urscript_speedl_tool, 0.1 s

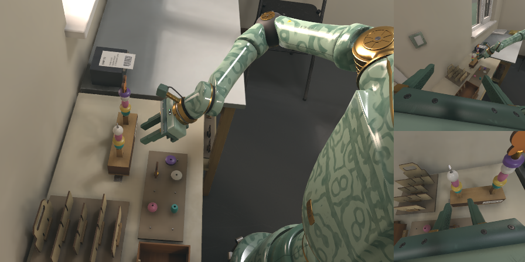R -43 798 590, -72 70 -5, -8 -1 100, 37. L 125 466 85, -60 34 73, 80 34 50, 110. Camera 953, 10 79 60, 99 -12 0

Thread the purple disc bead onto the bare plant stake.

speedl(in_tool([-0.229, 0.005, 0.000, -0.08, 0.01, 0.09]), a=5) # right
rq_move(168) # right
speedl(in_tool([0.000, 0.000, 0.000, 0.00, 0.00, 0.00]), a=5) # left
rq_move(0) # left
